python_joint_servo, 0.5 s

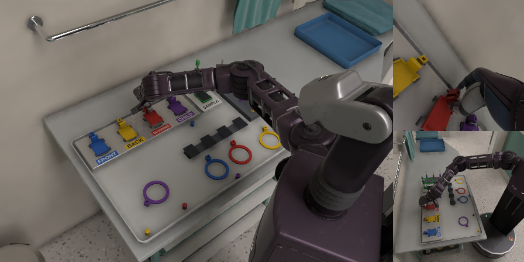R joints 67 53 -83 73 40 -65 60, 577 -405 816, -12 -20 -97, 87 -50 -1, 14, tips 12 20 104, 13 58 105, 5 37 55, -8 35 48, -18 35 44. Torso joints 633. Base. Camera 160 342 1684, 19 -63 -76, -93 -37 7
arm.servo_j([1.164, 0.928, -1.444, 1.281, 0.693, -1.129, 1.051])
arm.gripper.move(0.014)
arm.move_thumb(0.012, 0.020, 0.104)
arm.move_index(0.013, 0.058, 0.105)
arm.move_middle(0.005, 0.037, 0.055)
arm.move_ring(-0.008, 0.035, 0.048)
arm.move_little(-0.018, 0.035, 0.044)
torso.move(0.633)
base.move(0.000, 0.000, 0.000)

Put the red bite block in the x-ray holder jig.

arm.servo_j([1.160, 0.873, -1.487, 1.269, 0.565, -1.216, 1.096])
arm.gripper.move(0.000)
arm.move_thumb(0.013, 0.028, 0.102)
arm.move_index(0.014, 0.050, 0.103)
arm.move_middle(0.005, 0.037, 0.054)
